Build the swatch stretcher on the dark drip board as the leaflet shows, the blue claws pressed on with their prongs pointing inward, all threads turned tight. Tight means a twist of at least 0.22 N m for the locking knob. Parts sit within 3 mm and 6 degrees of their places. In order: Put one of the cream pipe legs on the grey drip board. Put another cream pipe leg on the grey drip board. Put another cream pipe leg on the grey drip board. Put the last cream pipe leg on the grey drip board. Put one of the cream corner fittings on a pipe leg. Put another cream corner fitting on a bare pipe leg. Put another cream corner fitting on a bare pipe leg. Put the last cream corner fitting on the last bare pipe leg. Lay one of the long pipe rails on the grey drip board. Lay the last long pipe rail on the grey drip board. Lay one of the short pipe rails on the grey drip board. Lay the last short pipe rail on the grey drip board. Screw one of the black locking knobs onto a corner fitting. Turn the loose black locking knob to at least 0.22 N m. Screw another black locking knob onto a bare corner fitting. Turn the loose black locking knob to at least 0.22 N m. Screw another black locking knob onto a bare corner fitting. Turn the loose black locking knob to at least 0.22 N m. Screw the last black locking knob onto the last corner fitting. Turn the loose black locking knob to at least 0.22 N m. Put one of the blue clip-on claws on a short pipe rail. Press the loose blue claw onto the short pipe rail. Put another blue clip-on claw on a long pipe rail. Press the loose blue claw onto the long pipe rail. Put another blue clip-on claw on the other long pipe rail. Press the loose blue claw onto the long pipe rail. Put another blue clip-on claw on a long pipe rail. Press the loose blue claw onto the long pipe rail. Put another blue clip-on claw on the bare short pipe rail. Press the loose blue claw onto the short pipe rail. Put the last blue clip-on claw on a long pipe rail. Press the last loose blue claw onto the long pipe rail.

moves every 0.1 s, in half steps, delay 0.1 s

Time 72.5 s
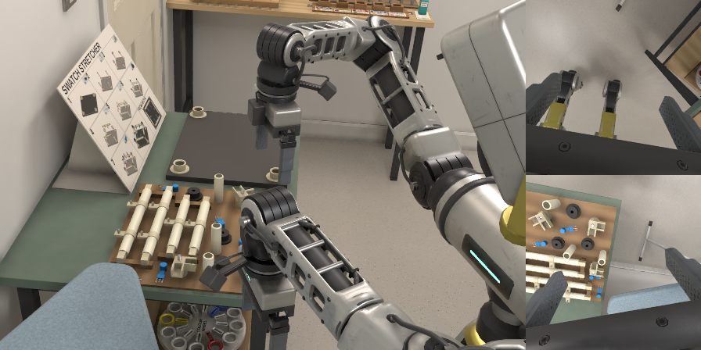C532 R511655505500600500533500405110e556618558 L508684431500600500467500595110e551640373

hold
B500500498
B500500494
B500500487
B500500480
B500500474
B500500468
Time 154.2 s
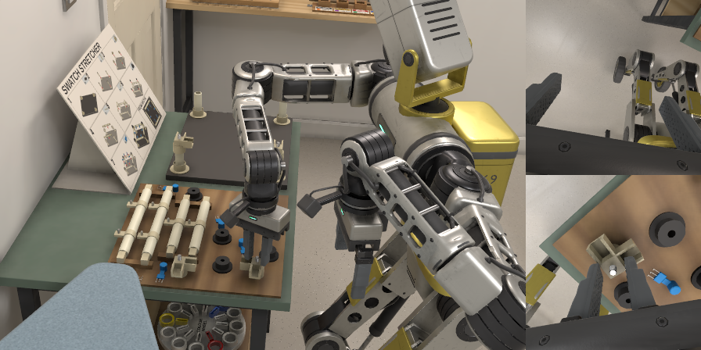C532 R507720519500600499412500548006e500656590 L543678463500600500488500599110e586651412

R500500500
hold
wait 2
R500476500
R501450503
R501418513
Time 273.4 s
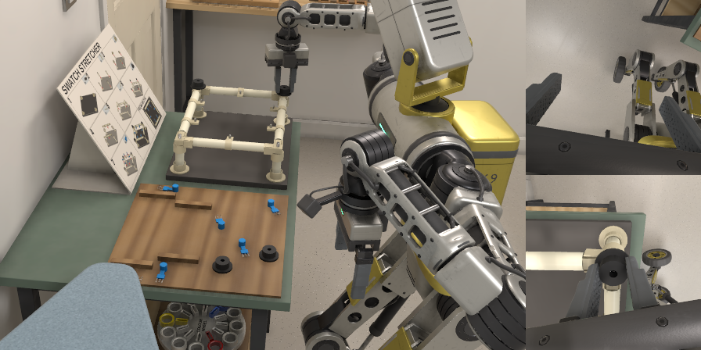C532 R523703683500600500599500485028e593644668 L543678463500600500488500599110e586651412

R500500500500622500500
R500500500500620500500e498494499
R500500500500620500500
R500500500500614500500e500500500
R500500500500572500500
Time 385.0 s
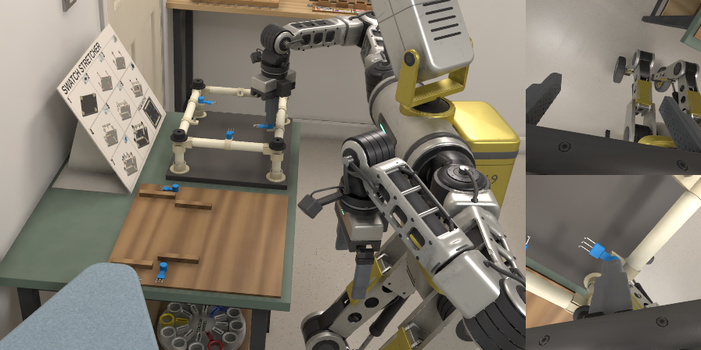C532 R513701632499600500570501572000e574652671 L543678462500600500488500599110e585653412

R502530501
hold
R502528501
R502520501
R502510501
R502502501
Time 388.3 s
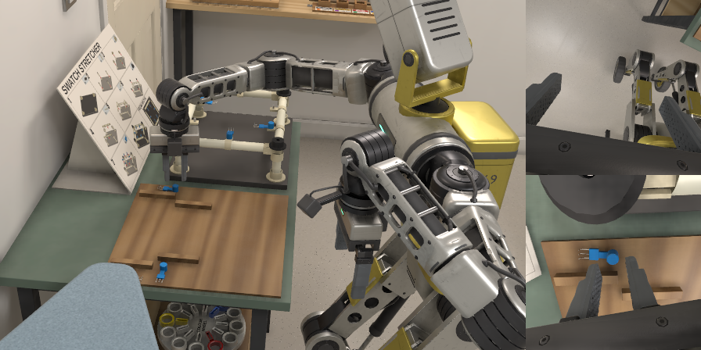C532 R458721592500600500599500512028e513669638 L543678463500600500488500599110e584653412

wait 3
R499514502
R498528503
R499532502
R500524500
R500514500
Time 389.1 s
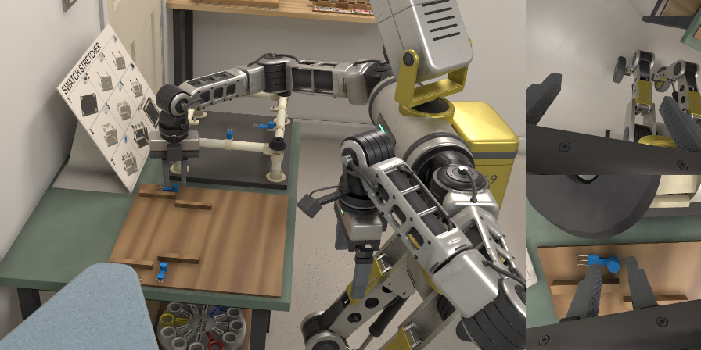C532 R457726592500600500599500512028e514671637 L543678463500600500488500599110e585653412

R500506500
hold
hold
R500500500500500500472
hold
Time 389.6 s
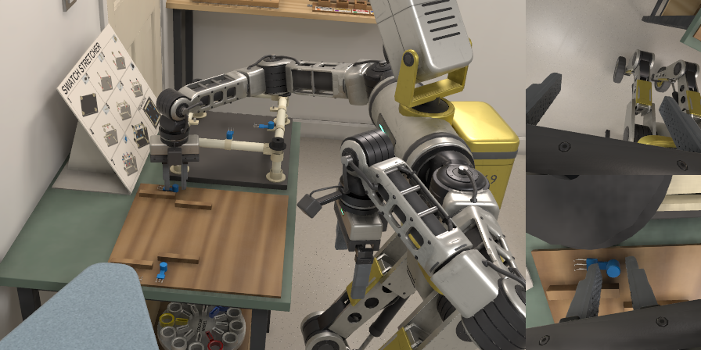C532 R457727592500600500599500512026e514672637 L543678463500600500488500599110e585653412

hold
hold
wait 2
R500478500
R500450500
R501414503
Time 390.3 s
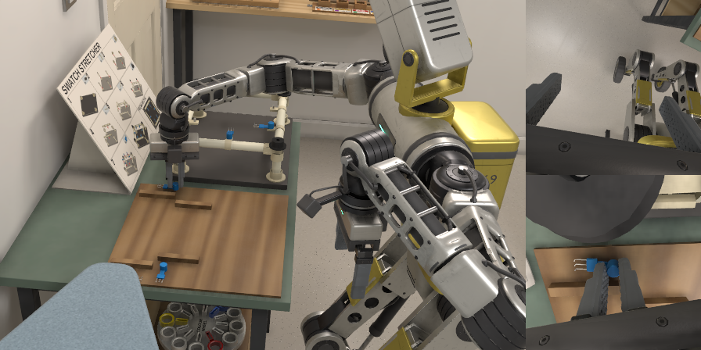C532 R457722592500600500599500512014e514670638 L543678463500600500488500599110e584653412

R506392509
R524390529
R543406551500498500500
R560438573
R573466586501496498500
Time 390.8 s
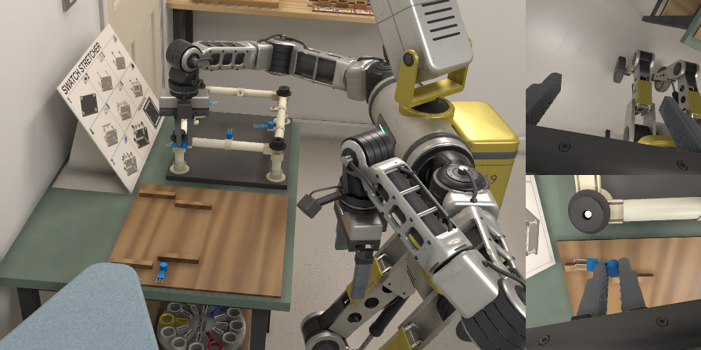C532 R466698602499600500599501513014e520660647 L543678463500600500488500599110e584653412

R581484593499496497500
R582490594499496497500
R581494596501496498500
R581494596501494498500
R581492596500494500500
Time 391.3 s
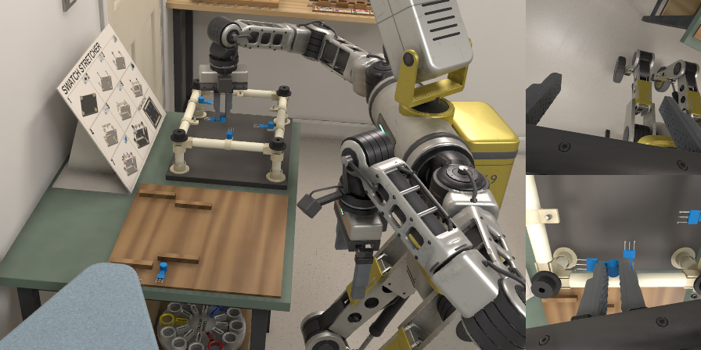C532 R487694628500600500598500517014e546657666 L543678463500600500488500599110e585653412

R581492596
R581492596500496500500
R581494593
R575498587501496498500e602484503
R565502577e585494497
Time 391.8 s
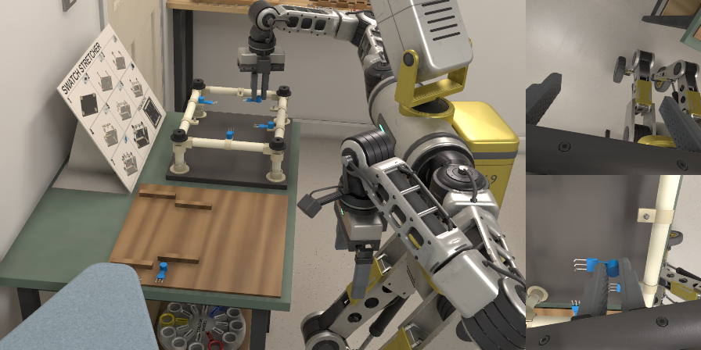C532 R509693653500600500598500521014e577651671 L543678463500600500488500599110e585653412

R544512554e560498495
R522518528e531494496
R508514510
R502506501500500500500
hold
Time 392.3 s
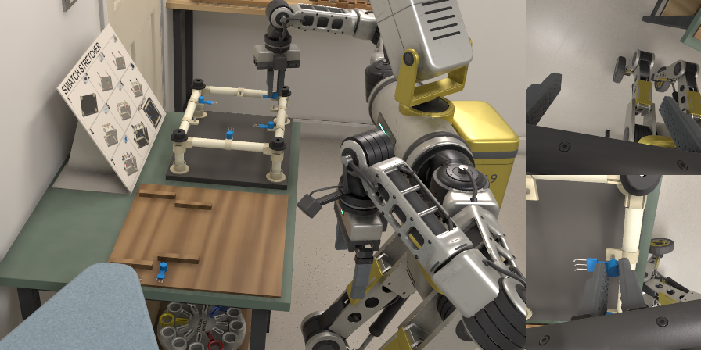C532 R515696660500600500598500522014e586650670 L543678463500600500488500599110e585653412

hold
R498506499
R499514497500502500500
R499520497
R500520500
R500518500
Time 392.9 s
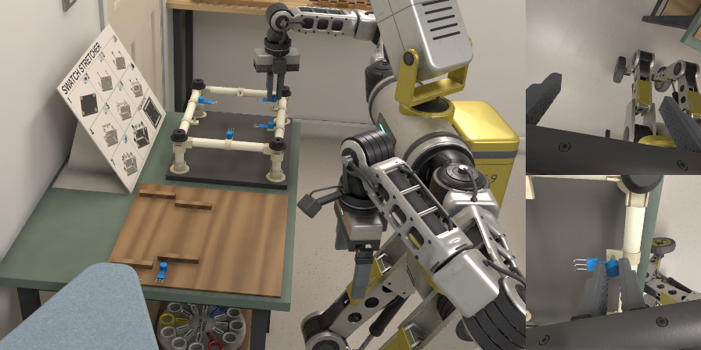C532 R515699660500600500598500521014e586650670 L543678463500600500488500599110e585653412

R500516500
R500512500
R500510500
R500506500
hold
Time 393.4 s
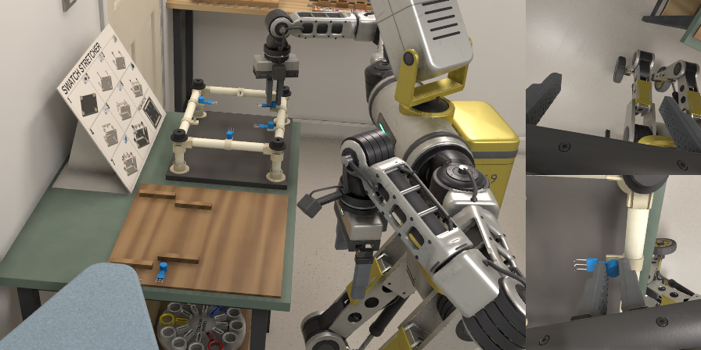C532 R515702660500600500598500521014e586650670 L543678463500600500488500599110e585653412

R500500500
hold
R500500500500500500510
R500500500500500500506
hold
hold
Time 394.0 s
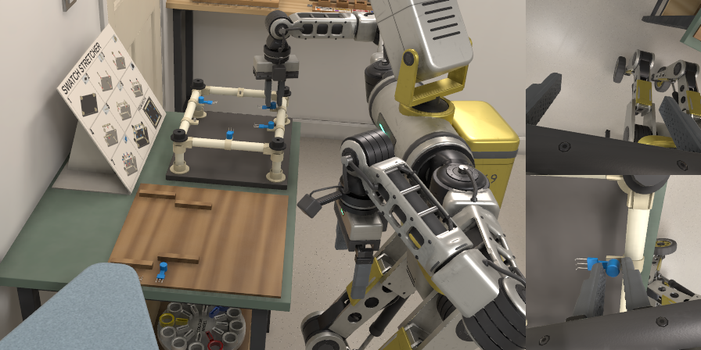C532 R515702660500600500598500521020e586650670 L543678463500600500488500599110e585653412

R500498500
R500492500
R500488500
R498486499
R498488499
R500494500
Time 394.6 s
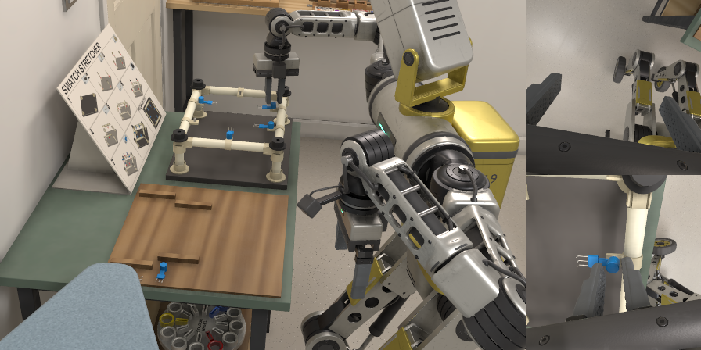C532 R515700660500600500598500521020e586650670 L543678463500600500488500599110e585653412

hold
R500500500500500500480
hold
hold
hold
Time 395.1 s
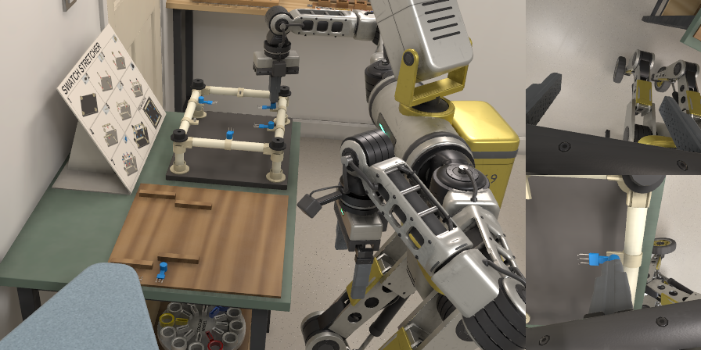C532 R515699660500600500598500521000e586650670 L543678463500600500488500599110e585653412

hold
R500506500
R500510500
R502510501
R500506500
R500504500
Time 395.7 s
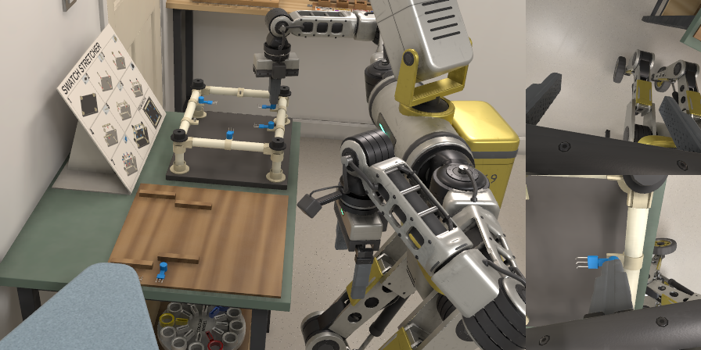C532 R515701660500600500598500521000e586650670 L543678463500600500488500599110e585653412

hold
hold
R500504500500504500500
R500504500500508500500
R500510500500508500500
R500518500
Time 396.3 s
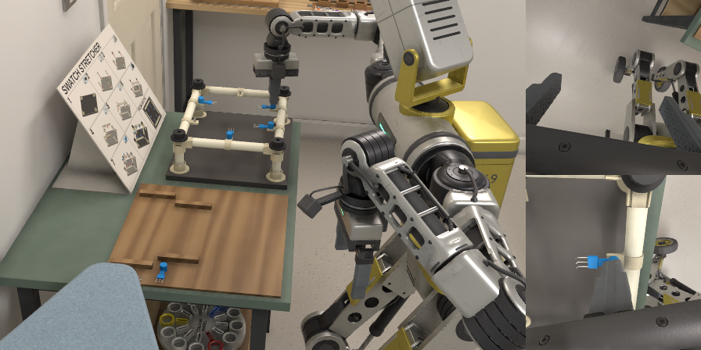C532 R515701660500600500599500517000e586650670 L543678463500600500488500599110e585653412

R502522501
R502528501
R502530501
R502532501
hold
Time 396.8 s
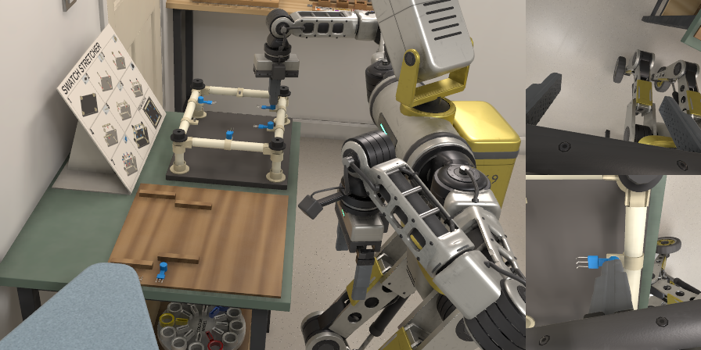C532 R515701660498600501599501516000e587649670 L543678462500600500488500599110e585652412

hold
R503522499
R503512499
R502502501
R502494501
R500492500
hold
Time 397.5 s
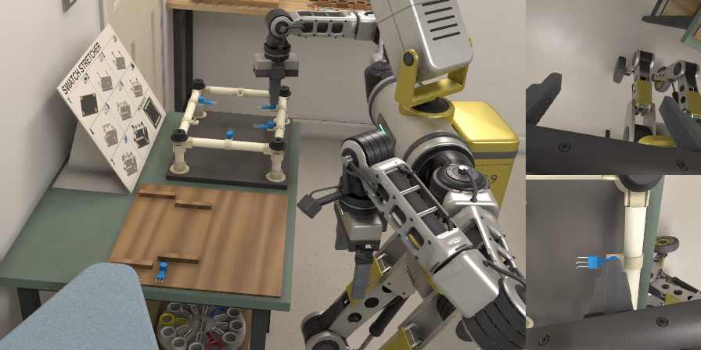C532 R515701660500600500599500516000e586649670 L543678463500600500488500599110e585653412

R500498500
hold
R499498497
R495482490500498500500e489512502
R490468475500492500500e479512503
R476476437500472500500
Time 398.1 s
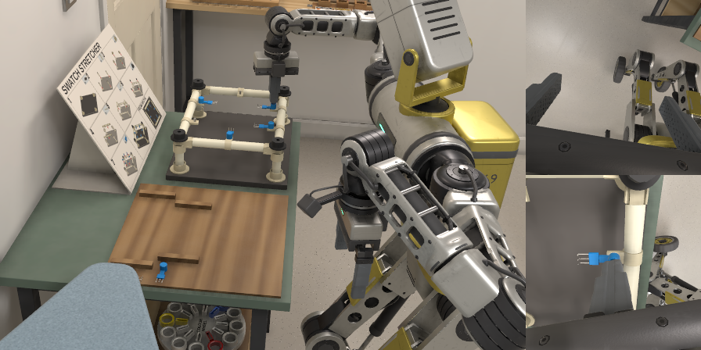C532 R514697658500600500598500517000e584651670 L543678463500600500488500599110e585653412

R461494400498450499500
R452506382498432499500
R453512380500424500500
R455514380500416500500
R454514381500408500528
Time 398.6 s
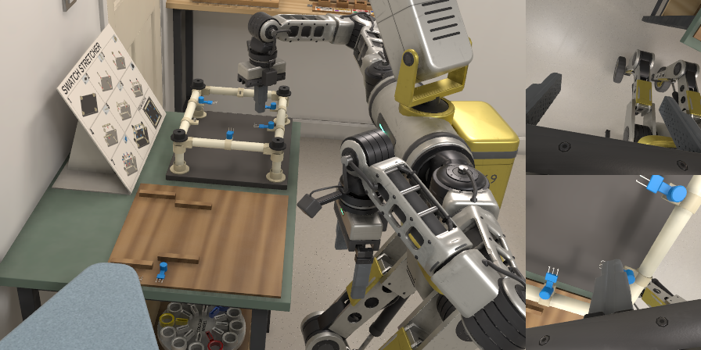C532 R502697628500600500569500572000e559655670 L543678463500600500488500599110e585653412

R456514387500406500500
R458514391497406501500e395516457
R459512396497406501500
R460510399499406502500
R461512400500406500500
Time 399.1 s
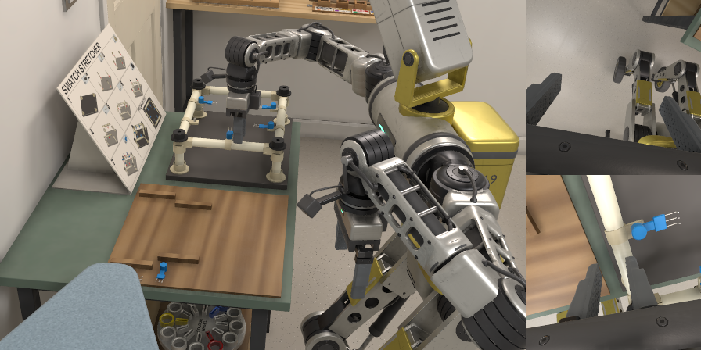C532 R491701599500600500488500599028e531660657 L543678463500600500488500599110e584653412

R461512400500406500500
R460510402497406501500
R461510400497406501500
R460512399499406502500
R459512396499406502500
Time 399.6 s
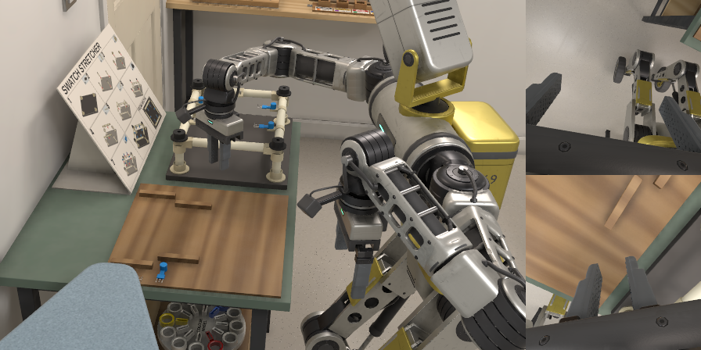C532 R482703574501600500421501562028e511663635 L543678463500600500488500599110e584653412

R458512393499406502500
R458512391499406502500
R454512386499408502500
R452514382497410501500
R451516379497416501500
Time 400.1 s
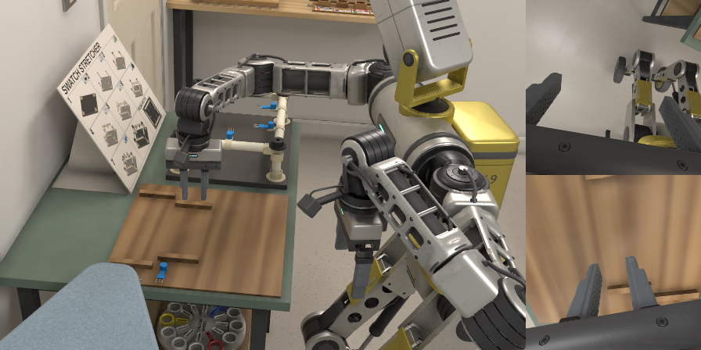C532 R470707545501600500402501481028e500662605 L543678463500600500488500599110e584653412

R453520383499426502500
R460538402499442502500
R470554427499460502500
R481554462499480502500
R493544489
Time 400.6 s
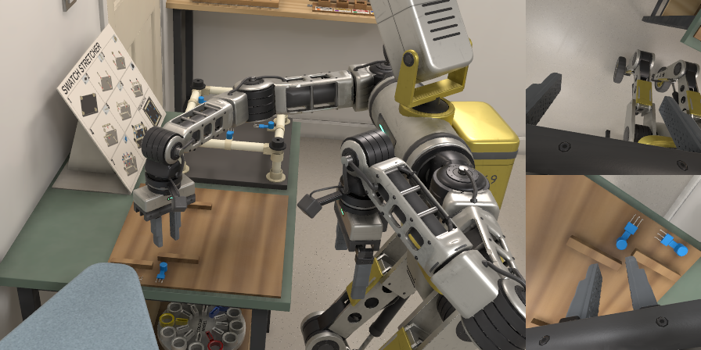C532 R460717519501600501427501432028e503663577 L543678463500600500488500599110e584653412

R497526501499500502500
hold
hold
hold
R499514502
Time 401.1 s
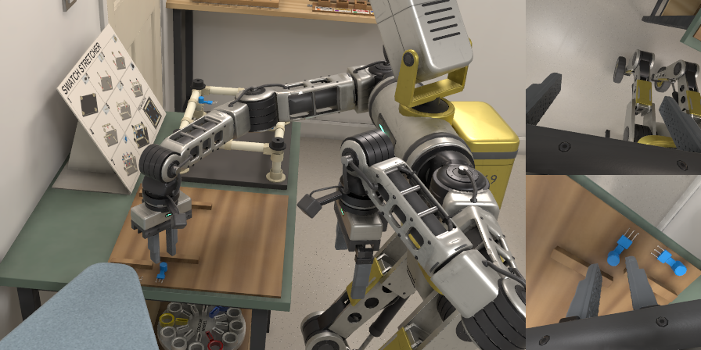C532 R460721519500600500427500432028e503665577 L543678463500600500488500599110e584653412

R499528502
R499532502
R500526500
R500516500
R500506500
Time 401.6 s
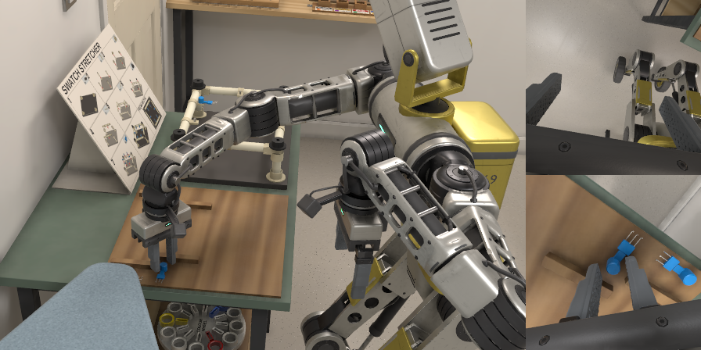C532 R460727519500600500427500432028e504668576 L543678463500600500488500599110e585653412

R500502500
R500502500500500500472
R500500500
hold
hold
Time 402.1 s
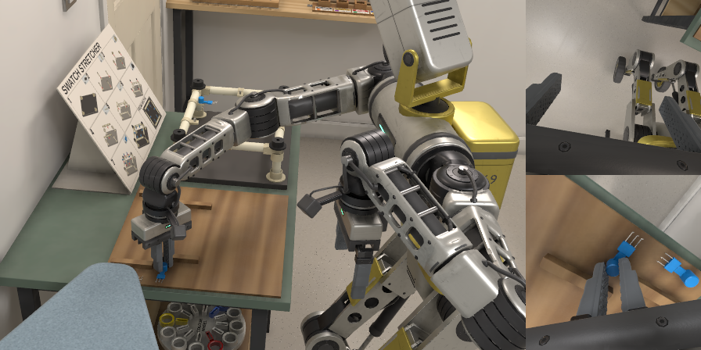C532 R460727519500600500427500432014e504668576 L543678463500600500488500599110e584653412

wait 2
R500478500
R502454508
R507438542
R514438580
R520450607
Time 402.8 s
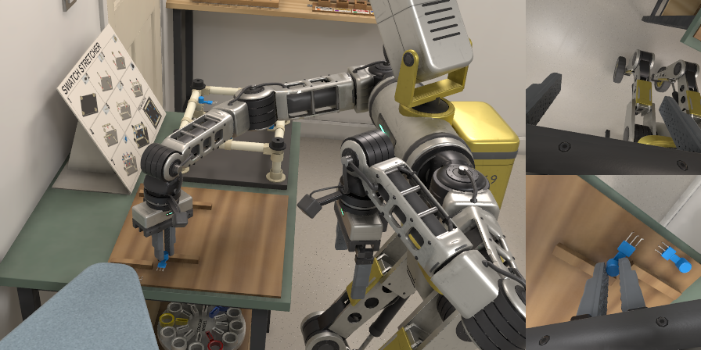C532 R461718525500600500427500432014e501663588 L543678462500600500488500599110e585653412

R525466618
R525474622501498498500
R525476622
R525478622
R525478622
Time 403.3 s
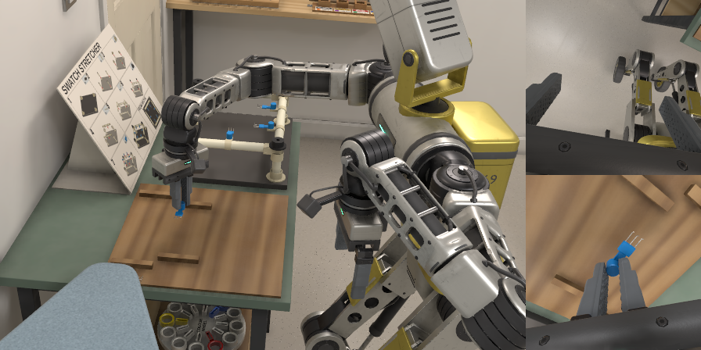C532 R467709556500600500427500431014e504661621 L543678463500600500488500599110e585653412

R524476624
R524476624501498498500
R525478622
R525478622
R523476621
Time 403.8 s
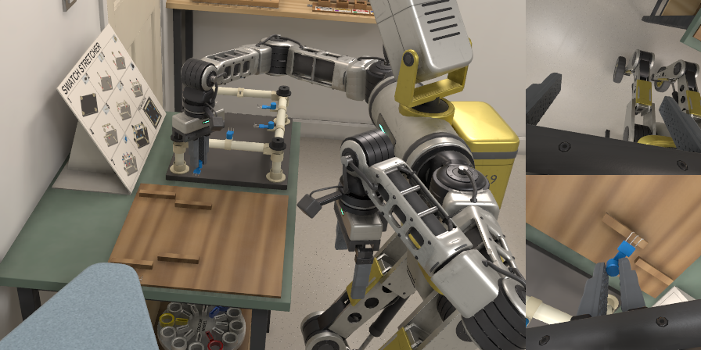C532 R473703588500600500428500431014e519659647 L543678463500600500488500599110e585653412

R524476619500498500500
R524478619
R524478619
R523476621
R523476621
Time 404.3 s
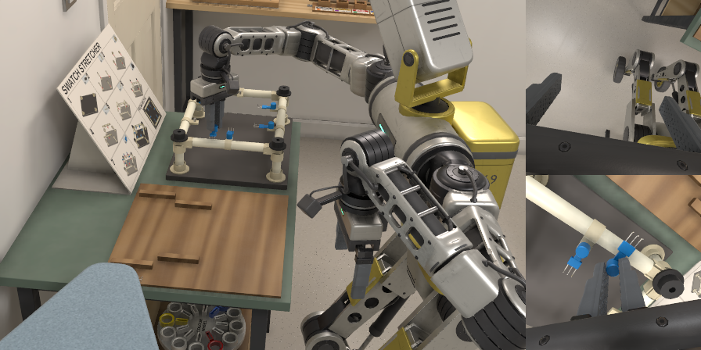C532 R480696621500600500429500430014e540657663 L543678463500600500488500599110e585653412

R523476621500498500500
R524476619
R524478619
R523478621
R523480621
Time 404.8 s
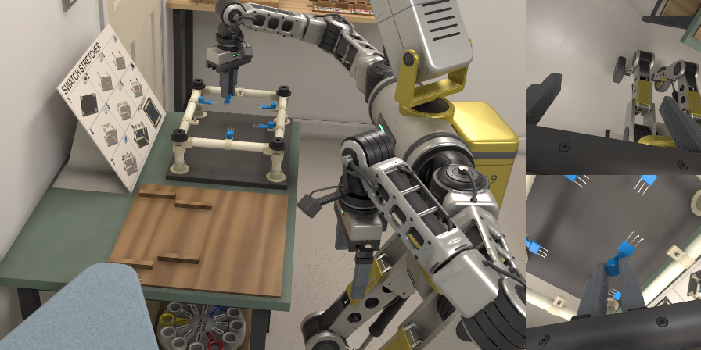C532 R487689656500600499429499429014e555655669 L543678463500600500488500599110e585653412

R523486616
R520508600503498499500
R516532579
R509544546
R502538515
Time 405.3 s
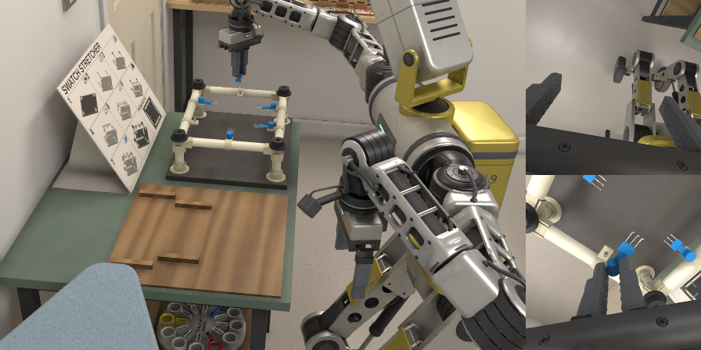C532 R492692679500600500430500429014e561654670 L543678463500600500488500599110e585653412

R498522499
R499508497
hold
hold
R501506498
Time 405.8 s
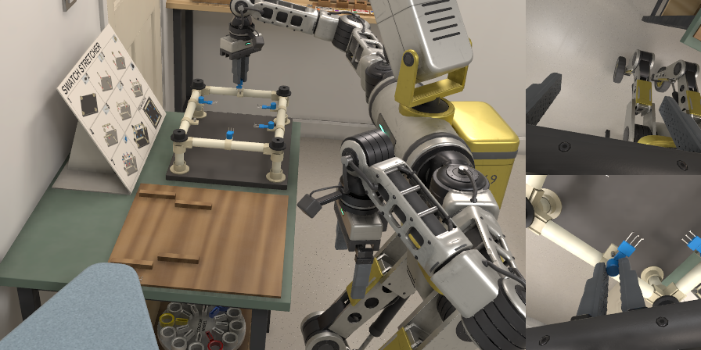C532 R492696680500600500430500429014e562655670 L543678463500600500488500599110e585653412

R502512497
R502518497
R501518498
R500518500
R500516500
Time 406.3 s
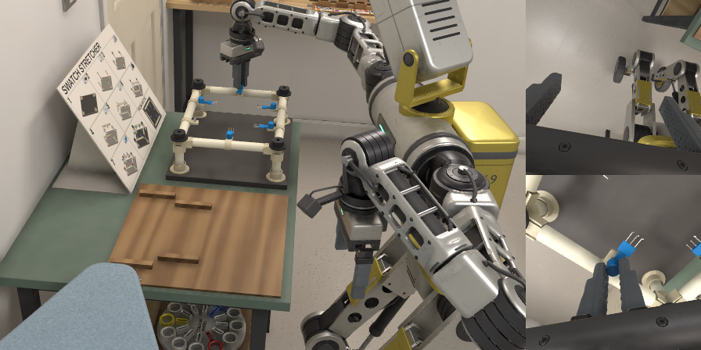C532 R492701679500600500430500429014e563655670 L543678463500600500488500599110e584653412

R500512500
R500510500
hold
hold
R500500500
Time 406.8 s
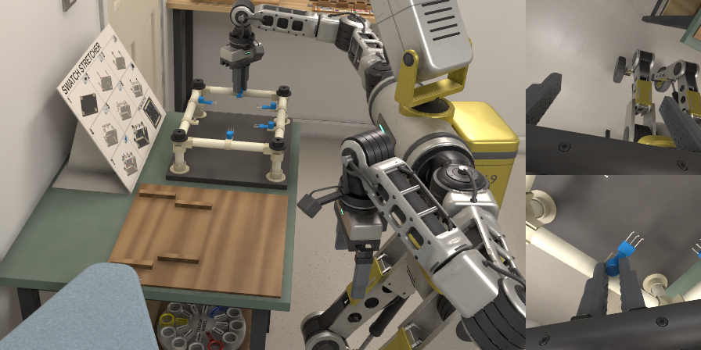C532 R492702679500600500430500429014e563655670 L543678463500600500488500599110e584653412

hold
R500500500500500500510
R500500500500500500506
hold
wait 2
R500494500
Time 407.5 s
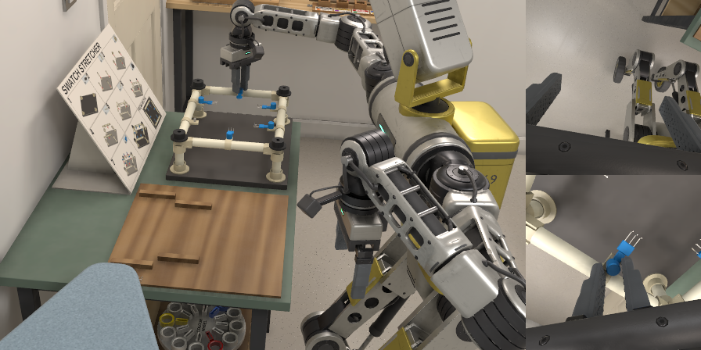C532 R492702679500600500430500429020e563655670 L543678463500600500488500599110e584653412

R501486498
R501484498
R500488500
R500494500
hold
